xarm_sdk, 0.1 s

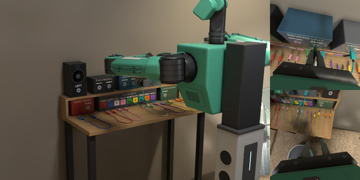R 431 -332 283, 44 16 -88, 34 -94 0, 37. L 749 -40 167, 64 0 -77, -1 -100 0, 12. Base. Camera -1108 1250 632, 80 -55 -22, -56 -83 1
right.set_servo_cartesian([430.8, -331.7, 283.2, 179.9, -27.9, 19.7])
right.set_gripper_position(283)
left.set_servo_cartesian([749.2, -40.2, 167.1, -179.7, -39.7, -0.8])
left.set_gripper_position(93)
base.move(0.0, 0.0, 0.0)

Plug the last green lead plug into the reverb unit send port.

right.set_servo_cartesian([432.3, -332.0, 282.5, 179.9, -27.8, 19.7])
left.set_servo_cartesian([764.5, -39.1, 167.0, -179.8, -40.7, -0.9])
left.set_gripper_position(1)
